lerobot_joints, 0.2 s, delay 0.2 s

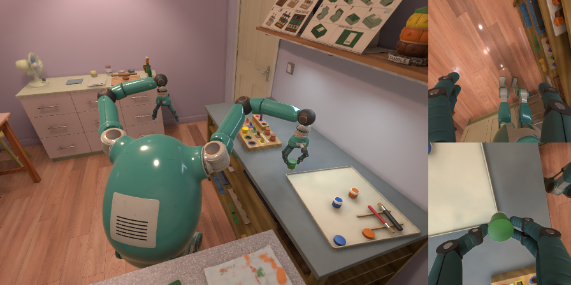R joints 133 38 89 108 68 95 -43, 261 -574 128, -2 3 -100, -23 97 4, 31, tips 0 -25 145, 12 24 146, -12 24 146. L joints 126 68 -71 102 -71 101 -25, 494 164 149, 0 0 -100, 0 -100 0, 126, tips 0 75 145, 12 -74 147, -12 -74 147. Torso joints 361. Base. Camera -624 -375 796, 81 17 -56, 21 -98 1
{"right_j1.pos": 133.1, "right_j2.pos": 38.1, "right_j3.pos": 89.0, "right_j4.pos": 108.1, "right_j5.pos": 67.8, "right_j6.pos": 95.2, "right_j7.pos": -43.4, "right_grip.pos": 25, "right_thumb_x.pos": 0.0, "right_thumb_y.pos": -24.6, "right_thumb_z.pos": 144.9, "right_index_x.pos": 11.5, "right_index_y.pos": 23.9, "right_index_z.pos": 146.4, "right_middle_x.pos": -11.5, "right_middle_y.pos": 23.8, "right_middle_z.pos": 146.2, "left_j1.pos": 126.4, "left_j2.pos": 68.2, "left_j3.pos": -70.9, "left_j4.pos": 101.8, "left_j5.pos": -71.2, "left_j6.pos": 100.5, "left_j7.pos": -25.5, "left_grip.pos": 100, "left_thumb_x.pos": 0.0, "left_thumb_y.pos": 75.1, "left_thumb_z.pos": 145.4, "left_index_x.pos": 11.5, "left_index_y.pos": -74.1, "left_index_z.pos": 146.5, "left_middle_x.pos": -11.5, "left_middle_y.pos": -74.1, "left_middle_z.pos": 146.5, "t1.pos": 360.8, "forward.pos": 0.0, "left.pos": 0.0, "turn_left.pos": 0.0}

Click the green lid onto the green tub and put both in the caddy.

{"right_j1.pos": 133.6, "right_j2.pos": 24.1, "right_j3.pos": 90.6, "right_j4.pos": 108.5, "right_j5.pos": 69.2, "right_j6.pos": 98.5, "right_j7.pos": -38.2, "right_grip.pos": 13, "right_thumb_x.pos": 0.0, "right_thumb_y.pos": -7.5, "right_thumb_z.pos": 138.9, "right_index_x.pos": 11.5, "right_index_y.pos": 9.2, "right_index_z.pos": 142.4, "right_middle_x.pos": -11.5, "right_middle_y.pos": 10.8, "right_middle_z.pos": 142.2, "left_j1.pos": 126.4, "left_j2.pos": 68.2, "left_j3.pos": -70.9, "left_j4.pos": 101.8, "left_j5.pos": -71.2, "left_j6.pos": 100.5, "left_j7.pos": -25.5, "left_grip.pos": 100, "left_thumb_x.pos": 0.0, "left_thumb_y.pos": 75.2, "left_thumb_z.pos": 145.4, "left_index_x.pos": 11.5, "left_index_y.pos": -74.1, "left_index_z.pos": 146.5, "left_middle_x.pos": -11.5, "left_middle_y.pos": -74.1, "left_middle_z.pos": 146.5, "t1.pos": 360.8, "forward.pos": 0.0, "left.pos": -0.1, "turn_left.pos": 0.0}
